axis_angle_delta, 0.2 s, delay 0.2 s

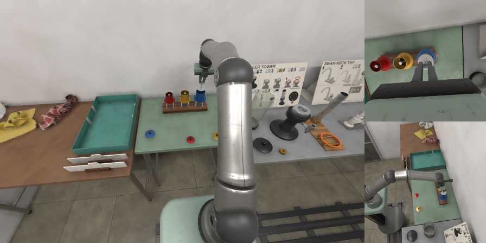R 744 -49 229, 25 -1 -97, -4 -100 0, 12. Base. Camera 9 143 724, 64 -6 -76, -9 -100 0

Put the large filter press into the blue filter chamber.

position: 0.3 -0.3 -0.5; rotation: -0.06 -0.64 -0.77 0.5; gripper: 0.6
base: 0.0 0.0 0.0
